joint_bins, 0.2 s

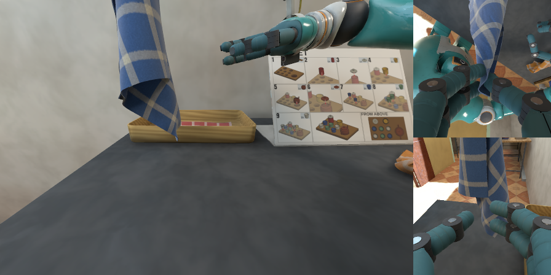R joints 74 61 -39 96 144 -65 20, 475 -48 1021, -24 94 -24, 97 25 1, 17, tips 0 -18 146, 12 17 147, -12 16 147. L joints 146 57 -92 68 -27 110 4, 441 98 1212, -41 -30 -86, 63 -77 -3, 0, tips 0 9 147, 12 -4 147, -12 -4 148. Torso joints 411. Base. Head 0 23. Camera 192 0 976, 92 0 -39, 0 -100 0

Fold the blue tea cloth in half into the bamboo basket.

122 132 130 139 126 140 131 34 128 128 128 128 128 128 128 128 128 132 130 126 133 124 123 139 0 128 128 128 128 128 128 128 128 128 128 128 128 128 128 128
